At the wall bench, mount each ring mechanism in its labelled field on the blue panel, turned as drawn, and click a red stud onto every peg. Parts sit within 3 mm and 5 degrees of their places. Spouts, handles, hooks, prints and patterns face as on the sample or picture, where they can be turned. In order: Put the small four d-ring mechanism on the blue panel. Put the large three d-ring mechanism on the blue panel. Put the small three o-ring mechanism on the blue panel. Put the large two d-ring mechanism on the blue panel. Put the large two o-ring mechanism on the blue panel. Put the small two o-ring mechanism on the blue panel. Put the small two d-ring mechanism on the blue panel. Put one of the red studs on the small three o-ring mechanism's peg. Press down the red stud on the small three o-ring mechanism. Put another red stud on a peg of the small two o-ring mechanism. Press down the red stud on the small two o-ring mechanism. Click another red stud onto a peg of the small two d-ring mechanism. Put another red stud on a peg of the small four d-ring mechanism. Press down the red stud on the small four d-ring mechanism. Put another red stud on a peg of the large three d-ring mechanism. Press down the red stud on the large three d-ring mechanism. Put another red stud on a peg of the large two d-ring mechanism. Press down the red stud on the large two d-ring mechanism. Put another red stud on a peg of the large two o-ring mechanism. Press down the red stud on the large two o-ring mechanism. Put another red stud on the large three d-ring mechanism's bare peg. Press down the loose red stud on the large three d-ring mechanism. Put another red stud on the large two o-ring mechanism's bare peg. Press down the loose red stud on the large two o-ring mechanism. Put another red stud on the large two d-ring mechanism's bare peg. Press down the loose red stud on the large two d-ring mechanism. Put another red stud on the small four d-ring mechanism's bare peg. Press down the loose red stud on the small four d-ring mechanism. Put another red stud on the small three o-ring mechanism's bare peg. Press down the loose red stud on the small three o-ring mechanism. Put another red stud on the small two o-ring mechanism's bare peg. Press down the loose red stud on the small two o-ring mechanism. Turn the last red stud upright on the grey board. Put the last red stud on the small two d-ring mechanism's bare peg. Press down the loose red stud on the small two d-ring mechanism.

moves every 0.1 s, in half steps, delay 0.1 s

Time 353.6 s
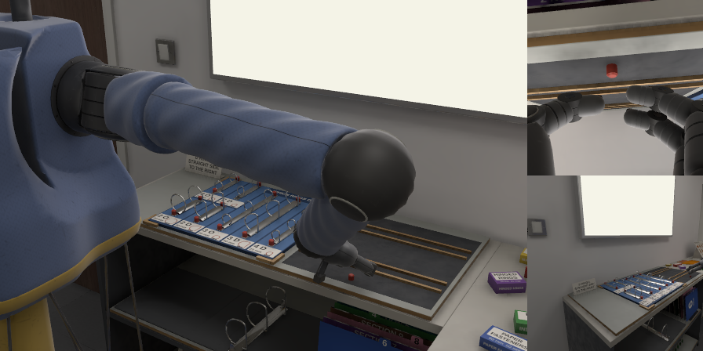C522 R552693588544564563424489565022t500476659i515522660m485521660e529577441

R499490504471500520500
R502488504471500520500
R502490504472500519500
R500492503471500520500
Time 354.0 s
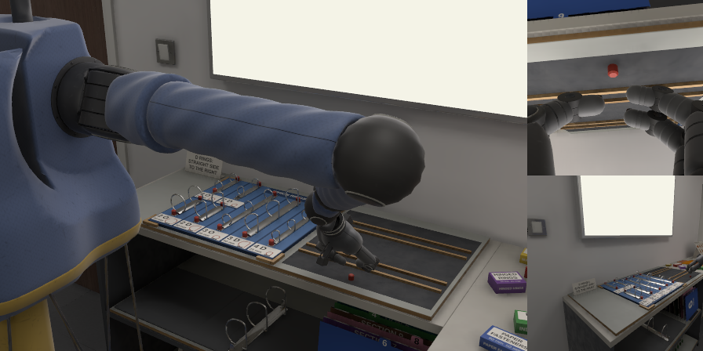C522 R552692588534580549426491566022t500476659i515522660m485521660e533573445

R499492504468500523500
R501492506464500525500
R502490507460500527500
R502490507456500529500
